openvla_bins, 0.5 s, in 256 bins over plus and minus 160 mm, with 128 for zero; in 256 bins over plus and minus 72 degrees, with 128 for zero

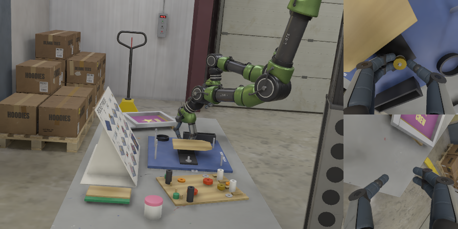R 166 -68 2156, -45 72 52, -61 -68 41, 52, tips 0 -35 145, 12 34 146, -12 34 147. L 56 117 1797, -9 97 25, -79 -22 57, 23, tips 0 21 144, 12 -19 146, -12 -20 146. Base. Camera 587, 8 -97 -24

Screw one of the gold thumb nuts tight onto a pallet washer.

128 128 128 128 128 128 106 128 128 128 128 128 128 128 128 128 128 129 128 134 56 109 43 128 128 128 128 128 128 128 128 127 128 128 128
